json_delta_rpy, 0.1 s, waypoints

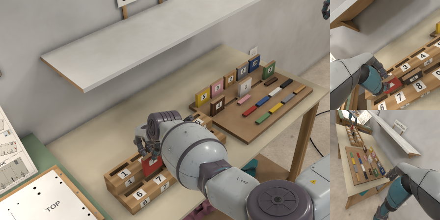R 508 -531 1081, 0 0 -100, 83 55 0, 119, tips 21 -14 152, 30 130 154, 6 130 155. L 741 494 915, 1 1 -100, -99 14 -1, 10, tips 22 -43 153, 30 -73 154, 6 -73 155. Base. Camera 98 1066 1824, 53 -55 -64, -75 -66 -7

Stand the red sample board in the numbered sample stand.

{"right": {"position": {"x": -0.4, "y": -0.2, "z": -0.3}, "rotation": {"roll": -0.1, "pitch": 0.1, "yaw": -0.6}, "thumb": {"thumb_x": -0.1, "thumb_y": 0.1, "thumb_z": 0.0}, "index": {"index_x": 0.0, "index_y": -0.1, "index_z": 0.0}}, "left": {"position": {"x": 0.2, "y": 0.0, "z": -14.1}, "rotation": {"roll": 0.1, "pitch": -0.2, "yaw": 0.1}, "grip": 0.00, "thumb": {"thumb_x": 1.7, "thumb_y": -16.6, "thumb_z": -5.1}, "index": {"index_x": -0.6, "index_y": 10.0, "index_z": -2.7}, "middle": {"middle_x": 0.5, "middle_y": 6.0, "middle_z": -2.1}}, "base": {"forward": 0.3, "left": 0.3, "turn_left": 0.0}}
